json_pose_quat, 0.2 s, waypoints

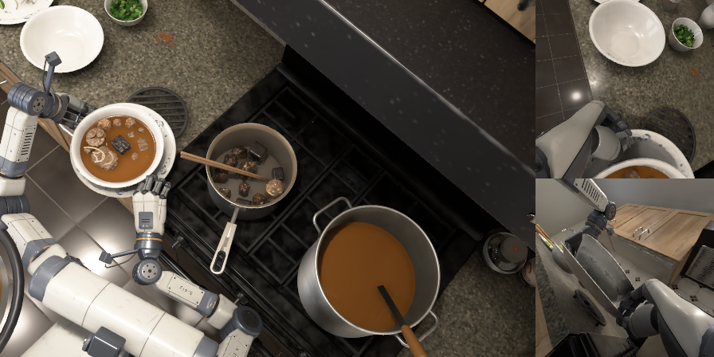R 348 262 90, 72 46 -52, 27 50 82, 0, tips 16 40 124, 22 52 125, 5 53 124, -13 49 122, -28 51 109. L 381 495 92, 53 -60 -60, -4 -73 68, 0, tips 15 -40 123, 21 -54 125, 3 -51 124, -12 -51 121, -28 -49 109. Camera 110 -116 1300, 35 14 -93, 66 -74 14
{"right": {"position": [0.348, 0.262, 0.090], "rotation": [0.293, 0.310, 0.814, 0.394], "gripper": 0.000, "thumb": [0.016, 0.040, 0.124], "index": [0.022, 0.052, 0.125], "middle": [0.005, 0.053, 0.124], "ring": [-0.013, 0.049, 0.122], "little": [-0.028, 0.051, 0.109]}, "left": {"position": [0.381, 0.495, 0.092], "rotation": [0.359, 0.892, 0.083, 0.264], "gripper": 0.000, "thumb": [0.015, -0.040, 0.123], "index": [0.021, -0.054, 0.125], "middle": [0.003, -0.051, 0.124], "ring": [-0.012, -0.051, 0.121], "little": [-0.028, -0.049, 0.109]}}

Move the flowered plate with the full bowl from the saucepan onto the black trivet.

{"right": {"position": [0.365, 0.268, 0.090], "rotation": [0.292, 0.311, 0.815, 0.392], "thumb": [0.020, 0.076, 0.104], "index": [0.019, 0.035, 0.116], "middle": [0.005, 0.042, 0.118]}, "left": {"position": [0.398, 0.500, 0.092], "rotation": [0.361, 0.892, 0.079, 0.261], "thumb": [0.016, -0.070, 0.108], "index": [0.019, -0.033, 0.114], "middle": [0.005, -0.043, 0.119], "ring": [-0.011, -0.041, 0.117]}}
